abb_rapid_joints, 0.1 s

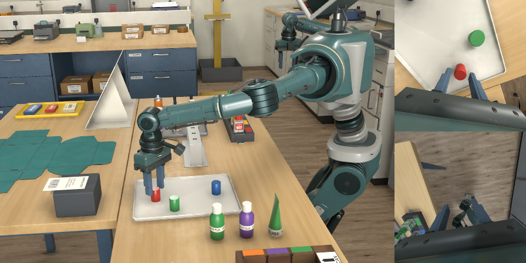R joints 135 95 -116 122 -83 108 -96, 308 -418 191, 0 0 -100, -82 -58 0, 52. L joints 95 81 -110 67 -84 77 -23, 394 627 45, 1 0 -100, 14 99 0, 41. Torso joints 393. Base. Camera -236 1572 650, 43 -83 -36, -89 -45 -2
T_ROB_R: MoveAbsJ [134.8,95.1,-116.0,122.2,-82.9,107.6,-96.1], vmax, fine, tool0;
T_ROB_R: g_MoveTo 52.1;
T_ROB_L: MoveAbsJ [95.3,81.5,-109.5,67.4,-83.6,76.9,-22.8], vmax, fine, tool0;
T_ROB_L: g_MoveTo 41.0;
Set_torso [393.3];
Set_base [0.0,0.0,0.0];

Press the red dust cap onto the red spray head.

T_ROB_L: MoveAbsJ [93.2,80.9,-110.0,66.7,-82.6,74.4,-23.1], vmax, fine, tool0;
Set_base [-0.1,0.1,0.0];
